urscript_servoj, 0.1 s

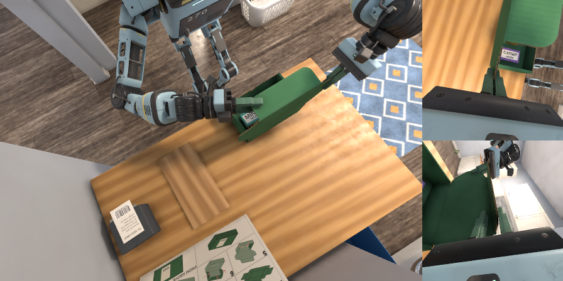R joints 86 42 -41 102 -74 28 -129, 625 -108 1074, 49 87 6, -10 -1 99, 24. L joints 126 23 -70 54 -75 93 -52, 659 129 1023, 1 -49 -87, -100 -3 1, 2. Torso joints 339. Base. Camera 788 -306 1581, -26 6 -96, 49 87 -8
servoj([1.5026, 0.7394, -0.7196, 1.7854, -1.2941, 0.4825, -2.2462]) # right
rq_move(200) # right
servoj([2.1958, 0.3966, -1.2145, 0.9484, -1.3124, 1.6227, -0.9151]) # left
rq_move(250) # left
set_torso([0.339])
set_base([0.000, 0.000, 0.0000])

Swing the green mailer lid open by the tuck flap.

servoj([1.6915, 0.7973, -0.8603, 1.7740, -1.3602, 0.5785, -1.7980]) # right
rq_move(174) # right
servoj([2.1941, 0.3960, -1.2128, 0.9440, -1.3087, 1.6241, -0.9166]) # left
rq_move(255) # left
set_base([0.000, 0.000, 0.0001])
